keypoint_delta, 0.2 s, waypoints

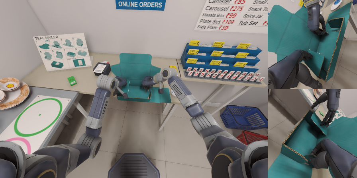R 99 574 483, 6 97 23, -97 0 23, 0, tips 13 39 123, 17 52 122, 2 50 124, -12 51 120, -28 53 109. L -98 523 435, -24 95 21, -59 2 -80, 96, tips 15 9 124, 21 -102 125, 3 -102 125, -12 -102 122, -28 -102 104. Base. Head 0 50. Camera 1470, 0 77 64, 100 0 0

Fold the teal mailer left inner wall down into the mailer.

R500504501500501498500501498t500521491i503486493m503490494r500500500l500501500 L506502495504501498483497502t500501500i500497499m500499500r500499500l500498500 B500500500
